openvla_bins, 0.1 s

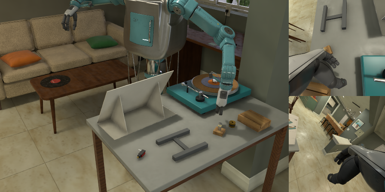R -452 -416 1790, -7 94 33, -45 26 -85, 44, tips 15 17 124, 21 77 125, 4 77 125. L 410 58 1599, 13 45 89, 22 -88 41, 50, tips 15 -14 125, 21 -80 126, 4 -80 126. Base. Camera 904, -1 -88 -47

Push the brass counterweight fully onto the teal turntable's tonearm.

128 128 128 128 128 128 118 128 128 128 128 128 128 128 128 128 132 134 122 115 128 103 134 128 128 128 128 128 128 128 128 128 128 128 128
